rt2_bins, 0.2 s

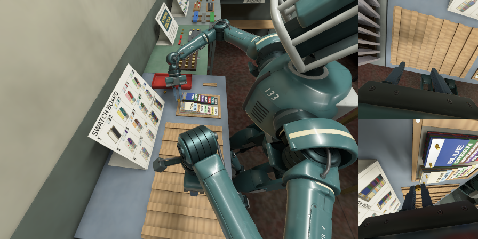R 448 -189 874, -16 56 -81, -96 -29 0, 15. L 329 290 1031, -1 0 -100, -1 -100 0, 66. Base. Camera 331 442 1515, 12 -60 -79, -99 -12 -5

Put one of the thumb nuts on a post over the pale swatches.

0 117 135 128 128 127 151 255 128 128 128 128 128 128 102 128 128 128
